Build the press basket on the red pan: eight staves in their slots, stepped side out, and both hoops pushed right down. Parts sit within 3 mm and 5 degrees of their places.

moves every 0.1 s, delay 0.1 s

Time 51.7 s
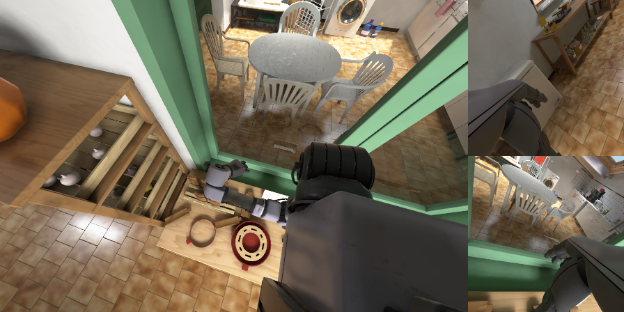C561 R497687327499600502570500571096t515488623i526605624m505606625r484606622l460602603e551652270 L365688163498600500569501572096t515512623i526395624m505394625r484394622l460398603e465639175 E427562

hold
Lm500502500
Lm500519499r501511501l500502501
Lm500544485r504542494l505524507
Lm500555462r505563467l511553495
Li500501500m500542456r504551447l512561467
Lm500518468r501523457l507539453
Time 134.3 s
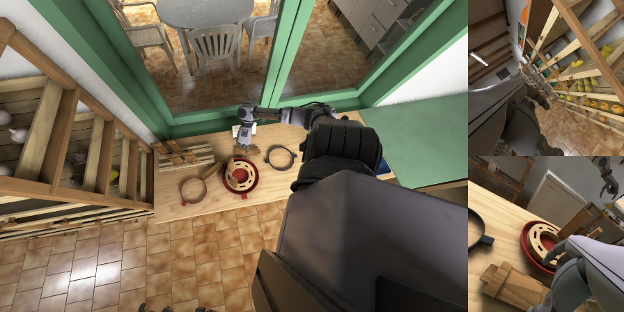C568 R516708350500600500480500402047t515504624i524588625m505543574r489540566l473537560e576622335 L434665181454588510586547482044t515494624i524414625m505456574r489460566l473462560e556635158 E430568

R500518500
R500521499
R500520499
R500517500
R500515500
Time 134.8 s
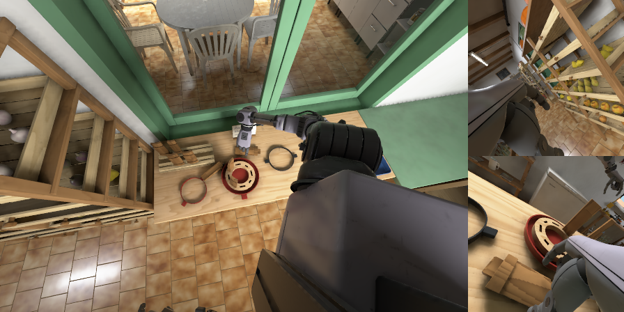C568 R516717350500600500480500402047t515504624i524588625m505543574r489540566l473537560e571629330 L434665181454588510586547482044t515494624i524414625m505456574r489460566l473462560e556635158 E430568

R500512500
R500510500
R500506500
R500503500t500501500i500497500
Rt500504500i499494500
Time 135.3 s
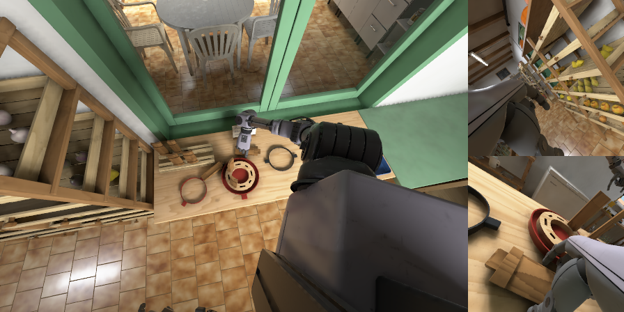C568 R516723350500600500480500402047t515504624i524588625m505543574r489540566l473537560e566633327 L434665181454588510586547482044t515494624i524414625m505456574r489460566l473462560e556635158 E430568

R500501500
Rt500504500i499495500
Rt500504500i499495500
Ri499495500
Rt500499500i500499500
Rt500506500i499494499m500500499r500500499l500500499
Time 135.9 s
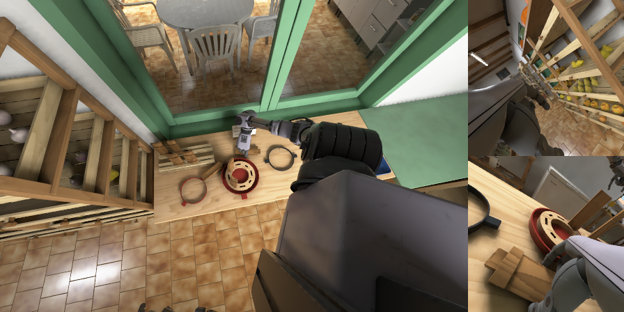C568 R516724350500600500480500402039t515508624i524581626m505543574r489540566l473537560e566633327 L434665181454588510586547482044t515494624i524414625m505456574r489460566l473462560e556635158 E430568

Rt501513500i499488499m500500497r500500497l500500497
Rt501517499i499485498
Rm500500497r500500497l500500497
Rt502516498i499484497m500500497r500500497l500500498
Rm500500497l500500498
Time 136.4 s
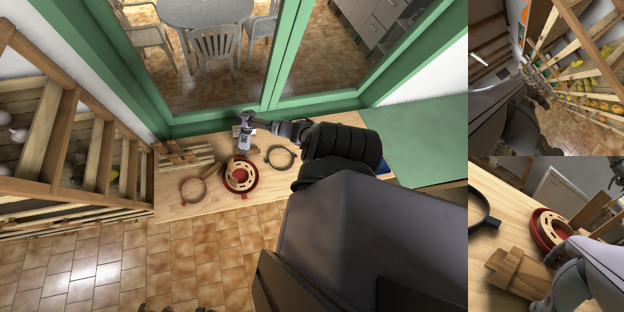C568 R516724350500600500480500402036t514511624i523579625m505543570r489540562l473537556e566633327 L434665181454588510586547482044t515494624i524414625m505456574r489460566l473462560e556635158 E430568

Rm500500497r500500497l500500498
Rm500500497r500501497l500500498
hold
Rm500500497r500501498l500501498
hold
Rt503516499m500501498r500501498
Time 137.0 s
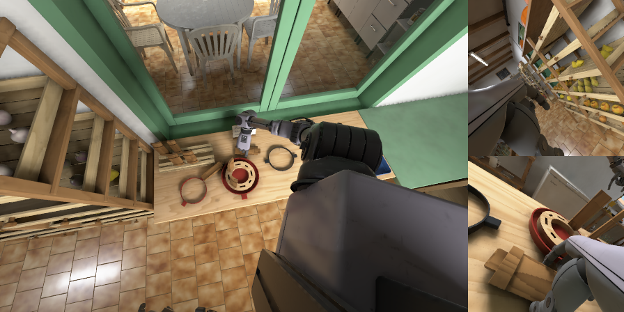C568 R516724350500600500480500402035t514510624i523578625m505543566r488541558l473537553e566633327 L434665181454588510586547482044t515494624i524414625m505456574r489460566l473462560e556635158 E430568

R500498500
R500496500m500501499r500501499l500501499
R500492500
R500486500
R500478500500501499500
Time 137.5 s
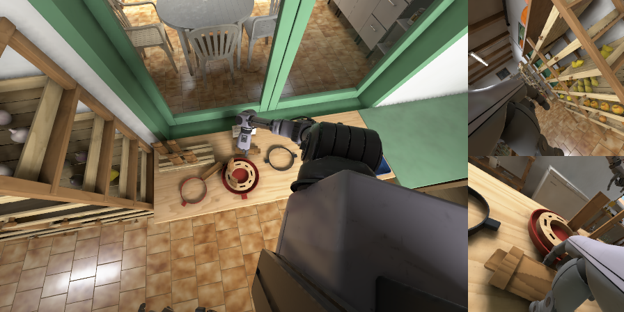C568 R516722350500600501480501402036t515510624i523578625m505545563r488542556l473539551e568632327 L434665181454588510586547482044t515494624i524414625m505456574r489460566l473462560e556635158 E430568

R501474500499503497500l500501499
R502477497496508494500
R503482495492514490500
R504488493490519485500
R505492492488523482500
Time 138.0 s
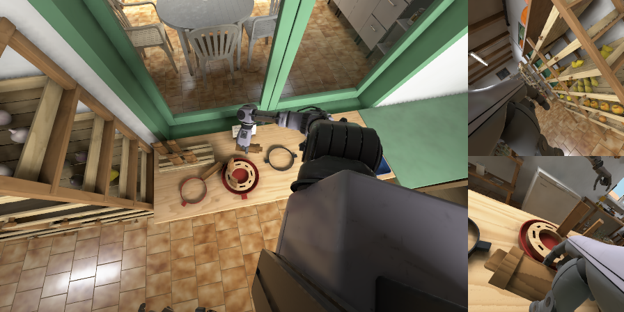C568 R518710348509599495468498405036t515510624i523578625m505545563r488542556l472540550e574625333 L434665181454588510586547481044t515494624i524414625m505456574r489460566l473462560e556635158 E430568

R505495491487526480500
R505495491487526478500
R504494491487524478500
R503494490486524477500
R504494490486523476500
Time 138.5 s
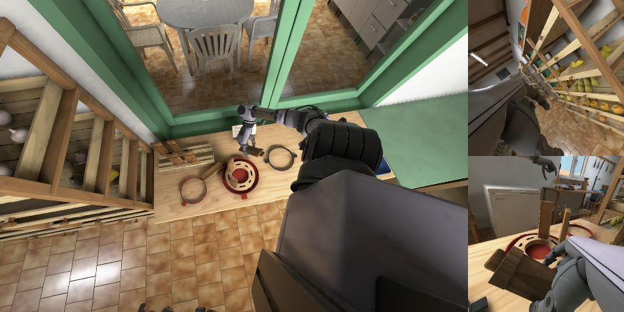C568 R521706342535585462428499431036t515510624i523578625m505545563r488542556l472540550e571625334 L434665181454588510586547482044t515494624i524414625m505456574r489460566l473462560e556635158 E430568

R504493491487522476500
R504494491487522476500
R504494491486522475500
R503494491485521475500
R503493491485520475500
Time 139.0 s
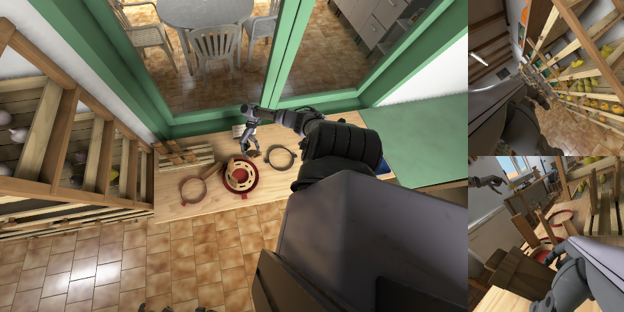C568 R524702335543552426410523464036t514510624i523578625m505545563r488542556l472540550e569626334 L434665181454588510586547482044t515494624i524414625m505456574r489460566l473462560e556635158 E430568

R503493491485519475500
R504493490485518474500
R504494490484518473500
R504493490484517473500
R503493490484516473500
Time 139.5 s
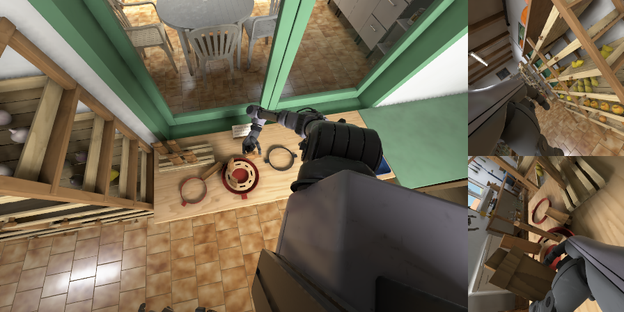C568 R525696329526508404421559484036t515510624i523578625m505545563r488542556l472540550e570627332 L434665181454588510586547482044t515494624i524414625m505456574r489460566l473462560e556635158 E430568

R503493490483516473500
R503492489483516474500
R504492489482515473500
R504491489481514473500
R502490488481513473500
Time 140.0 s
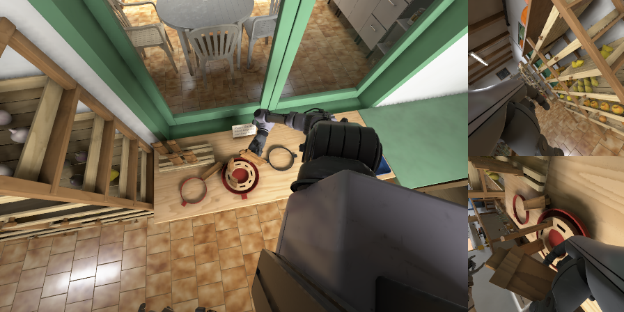C568 R525691323491471405453586479036t515511624i523578625m505545563r488542556l472540550e578625331 L434665181454588510586547482044t515494624i524414625m505456574r489460566l473462560e556635158 E430568

R502489487481512473500
R502489487480512472500
R502489487480511473500t502516498i499484497
R501489487480511474500t499511498i499489498
R501490487479510473500i499489498
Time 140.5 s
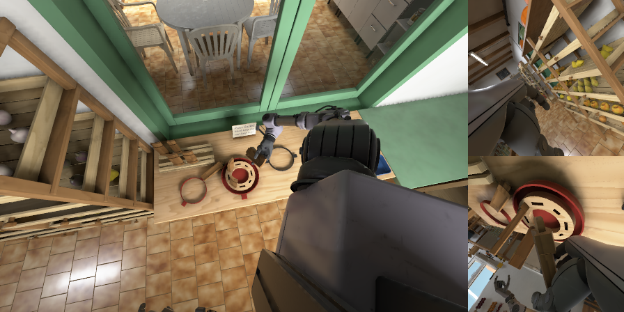C568 R525684317450454426491587452018t517523623i522566623m505545563r488542556l472540550e588618330 L434665181454588510586547481044t515494624i524414625m505456574r489460566l473462560e556635158 E430568

R502493487478509473500t498510498i499489498
R501497488477509474500
R501501489477508475500t500509499
R503507492476507474500i499489497
R504511496476507475500
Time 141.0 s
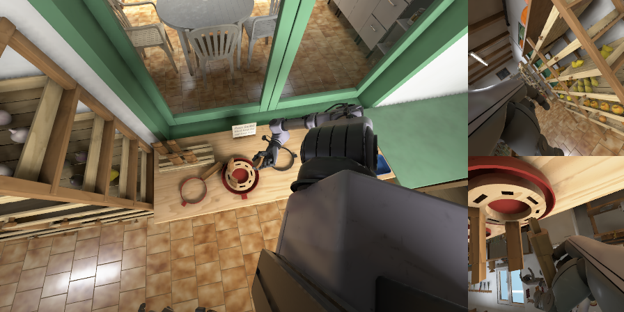C568 R524682311418463456517557419016t515525623i522565624m505546562r488542556l472540550e595614328 L434665181454588510586547481044t515494624i524414625m505456574r489460566l473462560e556635158 E430568

R503513498476507476500
R503513500476506476500
R503511501477505478500
R502509502479504481500
R501506501486503488500
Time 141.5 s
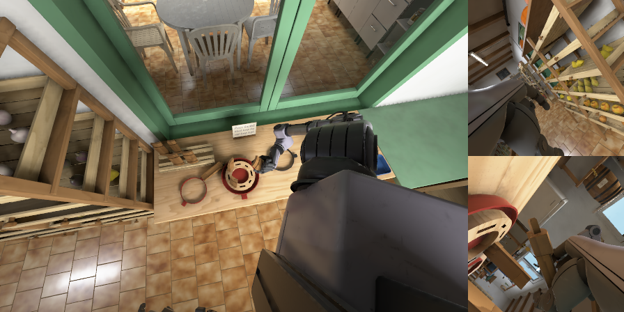C568 R525689311403490479521505402016t516524623i522565624m505546562r488542556l472540550e596618323 L434665181454588510586547482044t515494624i524414625m505456574r489460566l473462560e556635158 E430568

R500504501492502493500
R501502500
hold
hold
hold
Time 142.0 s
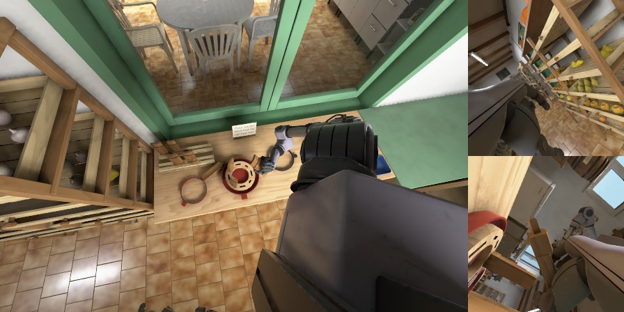C568 R525691312402500482518488402016t516524623i522565624m505546562r488542556l472540550e595620321 L434665181454588510586547482044t515494624i524414625m505456574r489460566l473462560e556635158 E430568

R500496497
R498489493
R495478484
R490470477
R481465472
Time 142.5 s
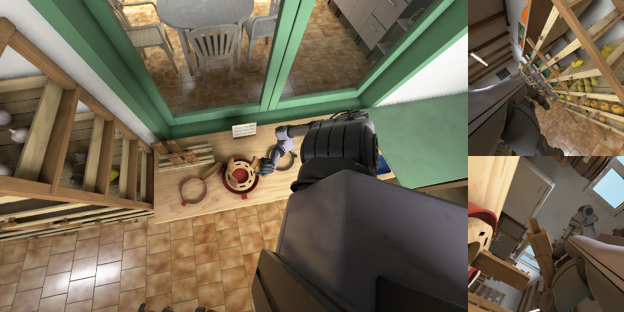C568 R524685307402500482517488402016t516524623i522564624m505546562r488542556l472540550e599615323 L434665181454588510586547482044t515494624i524414625m505456574r489460566l473462560e556635158 E430568

R471463469
R461467471501501501500
R455472474503502502500
R450476476505504505500
R447480479508506507500
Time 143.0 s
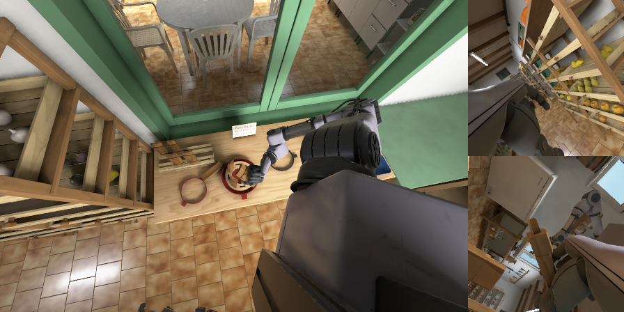C568 R504668292401498485515492402016t516524623i522564624m505546562r488542556l472540550e602606328 L434665181454588510586547482044t515494624i524414625m505456574r489460566l473462560e556635158 E430568

R446485482510508509500
R444487484511509511500
R442489485512511512500
R441490487512513512500
R439490489511515513500
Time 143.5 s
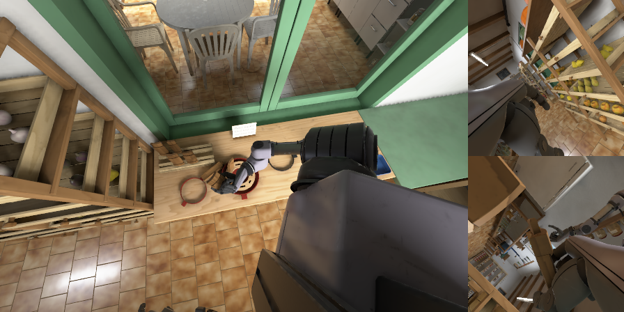C568 R474659283402480500498513401016t516524623i522564624m505546562r488542556l472540550e598626309 L434665181454588510586547482044t515494624i524414625m505456574r489460566l473462560e556635158 E430568

R440492491510515513500
R440493493509516514500
R438494494508516514500
R439494495507516513500
R440494498505514511500t499509498
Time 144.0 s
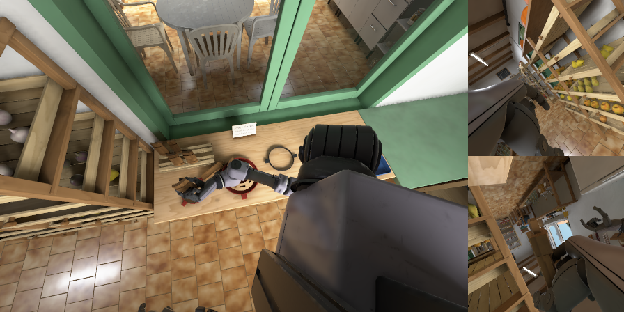C568 R442654280414454522464524410016t516524623i522564624m505546562r488542556l472540550e572647272 L434664181454588510586547482044t515494624i524414625m505456574r489460566l473462560e556635158 E430568

R440493501503510508500
R440492505502506505500
R443490512
R447489518
R457488524500500499500
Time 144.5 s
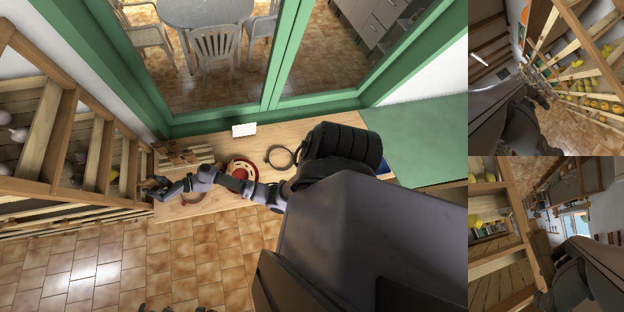C568 R410649283424443530450523417015t515525623i522564624m505546562r488542556l472540550e541651267 L434664181454588510586547482044t515494624i524414625m505456574r489460566l473462560e556635158 E430568

R468488527
R481491523
R492494514
R498498506
hold
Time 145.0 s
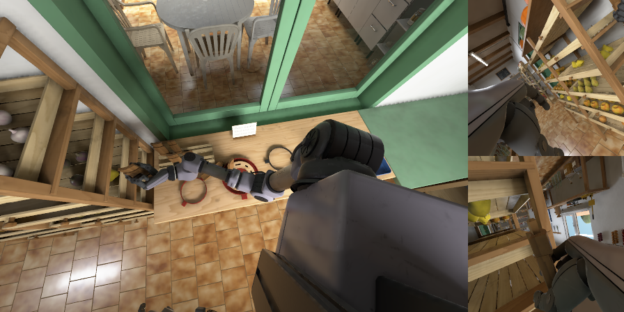C568 R398644294423443530450524417015t515525623i522564624m505546562r488542556l472540550e527650278 L434665181454588510586547482044t515494624i524414625m505456574r489460566l473462560e556635158 E430568

hold
hold
B499501496
B497502489
B496505480
B494507472
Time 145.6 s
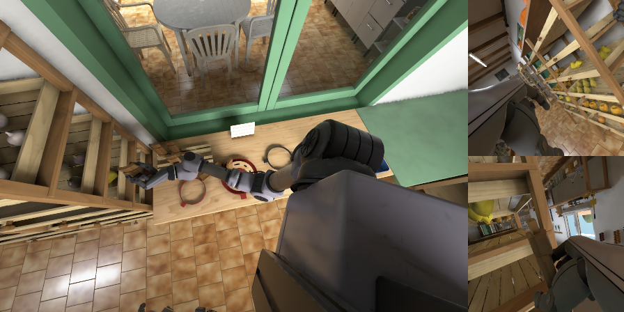C568 R399644295424443531449523417015t515525623i522564624m505546562r488542556l472540550e527650278 L434665182454588510586547481044t515494624i524414625m505456574r489460566l473462560e556635158 E430568

B492510465
B490512458
R500500500 B489514450
B488515445
B486516439
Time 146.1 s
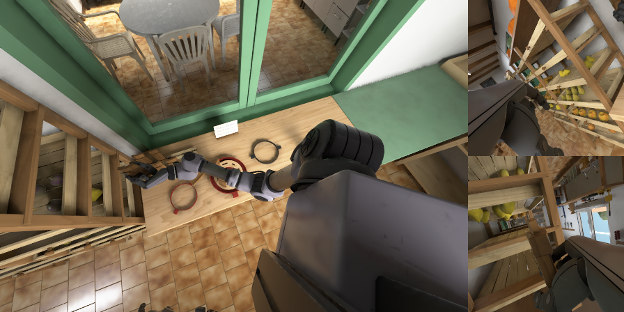C568 R403648296424443531449524417015t515525623i522564624m505546562r488542556l472540550e530653280 L437668183454588510586547481044t515494624i524414625m505456574r489460566l473462560e560639160 E430568

B485518434
B485519430
B484521425
B483521422
B483522419
